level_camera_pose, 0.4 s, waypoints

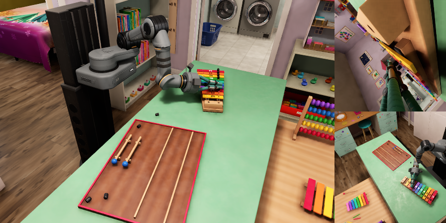R 277 596 1070, 94 23 26, -22 97 -7, 2. Base. Camera 665, 1 58 81, 100 -2 0
R569649517594523526478597493002 B500500500

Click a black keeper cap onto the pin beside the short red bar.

R569651518593524527477597493000
